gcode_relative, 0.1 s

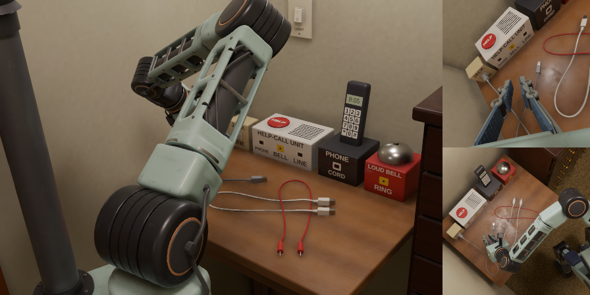R 389 530 114, 63 15 -76, -7 -97 -25, 18. Camera -122 -553 707, 37 81 -46, 89 -45 -7

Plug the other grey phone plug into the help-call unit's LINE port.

G91 G1 X-1.7 Y-10.6 Z-7.5 A1.7 B-0.2 C-3.4 S18.1
